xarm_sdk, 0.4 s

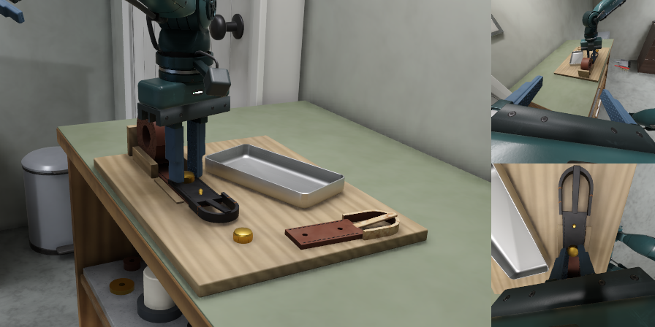R 454 -220 40, 1 -1 -100, -95 -32 0, 20. L 352 161 217, 49 -80 -33, -85 -36 -38, 110. Base. Camera 197 -920 329, 41 84 -35, 90 -43 4
right.set_servo_cartesian([454.3, -220.4, 40.0, -179.7, -0.7, -71.4])
right.set_gripper_position(152)
left.set_servo_cartesian([351.5, 161.0, 217.0, -131.2, -59.5, -111.5])
left.set_gripper_position(850)
base.move(0.0, 0.0, 0.0)

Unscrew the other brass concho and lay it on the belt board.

right.set_servo_cartesian([455.5, -220.3, 39.9, -180.3, -0.5, -20.3])
right.set_gripper_position(75)
left.set_servo_cartesian([351.8, 161.0, 216.9, -131.3, -59.5, -111.5])
base.move(-0.2, 0.0, 0.0)
